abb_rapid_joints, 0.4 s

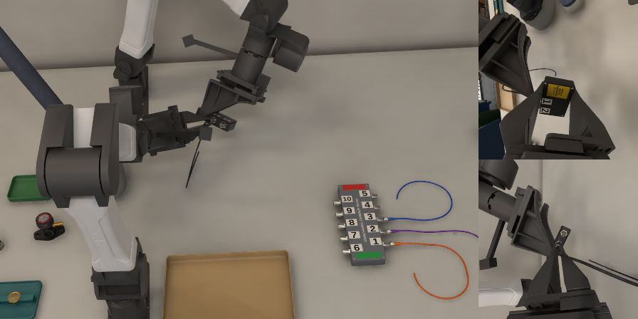R joints 84 -9 149 -17 124 -102, 226 30 119, 63 63 -45, 11 -65 -75, 7. L joints 30 18 99 77 53 -2, 229 87 101, -47 -42 -78, 30 75 -59, 49. Camera 226 -893 931, 4 71 -71, 99 -11 -4
T_ROB_R: MoveAbsJ [84.2,-9.1,149.3,-16.9,124.5,-102.0], vmax, fine, tool0;
T_ROB_R: g_MoveTo 7.0;
T_ROB_L: MoveAbsJ [29.9,18.3,99.2,76.7,53.3,-2.1], vmax, fine, tool0;
T_ROB_L: g_MoveTo 49.3;

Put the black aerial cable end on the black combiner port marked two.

T_ROB_R: MoveAbsJ [84.2,-11.1,153.2,-21.6,124.3,-108.8], vmax, fine, tool0;
T_ROB_R: g_MoveTo 0.0;
T_ROB_L: MoveAbsJ [30.0,18.5,98.8,77.1,53.3,-2.8], vmax, fine, tool0;
T_ROB_L: g_MoveTo 39.3;
